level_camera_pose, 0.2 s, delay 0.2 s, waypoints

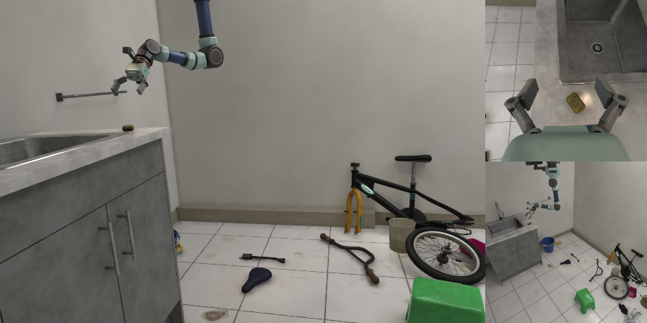R -427 16 1317, -27 65 -71, -96 -9 28, 96. Base. Camera 1072, -2 22 97, 100 7 0
R393504579473565429404491528096 B500500500

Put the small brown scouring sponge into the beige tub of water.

B492422569
